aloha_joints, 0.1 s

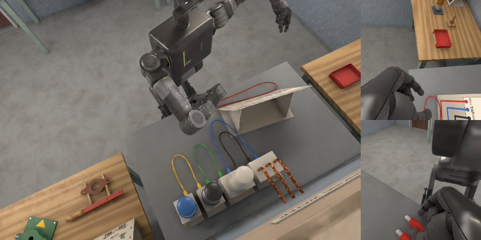R joints 75 8 -119 109 -78 86 114, 164 -105 860, 11 -55 -83, -99 1 -14, 16, tips 15 25 124, 15 69 125, 7 43 74, -10 40 66, -21 39 60. L joints 126 108 -84 134 -93 102 -55, 288 430 1204, 53 -46 -71, -13 -88 46, 16, tips 15 -25 124, 16 -69 126, 7 -43 74, -10 -40 66, -21 -39 59. Torso joints 368. Base. Camera 629 -528 2089, -34 24 -91, 67 74 -6
[2.192, 1.878, -1.471, 2.345, -1.615, 1.786, -0.968, 0.17, 0.015, -0.025, 0.124, 0.016, -0.069, 0.126, 0.007, -0.043, 0.074, -0.010, -0.040, 0.066, -0.021, -0.039, 0.059, 1.302, 0.148, -2.069, 1.897, -1.357, 1.503, 1.995, 0.16, 0.015, 0.025, 0.124, 0.015, 0.069, 0.125, 0.007, 0.043, 0.074, -0.010, 0.040, 0.066, -0.021, 0.039, 0.060, 0.368, 0.000, 0.000, 0.000]

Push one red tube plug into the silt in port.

[2.192, 1.878, -1.471, 2.345, -1.615, 1.787, -0.968, 0.17, 0.015, -0.025, 0.124, 0.016, -0.070, 0.126, 0.007, -0.043, 0.074, -0.010, -0.040, 0.066, -0.021, -0.039, 0.059, 1.297, 0.152, -2.068, 1.897, -1.358, 1.493, 2.010, 0.16, 0.015, 0.025, 0.124, 0.015, 0.068, 0.125, 0.007, 0.043, 0.074, -0.010, 0.041, 0.066, -0.021, 0.039, 0.060, 0.368, 0.000, 0.000, 0.000]
